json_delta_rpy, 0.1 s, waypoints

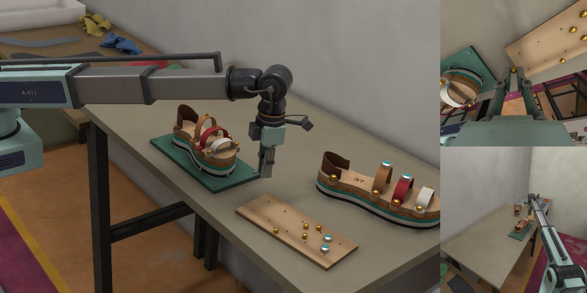R 501 -665 96, 0 0 -100, -37 -93 0, 12. Base. Camera -331 -1505 795, 56 68 -48, 80 -60 7

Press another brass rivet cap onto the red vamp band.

{"arm": {"position": {"x": -28.4, "y": 98.6, "z": 34.4}, "rotation": {"roll": 0.0, "pitch": 0.0, "yaw": 6.5}, "grip": 0.00}, "base": {"forward": 0.0, "left": -0.4, "turn_left": 0.0}}
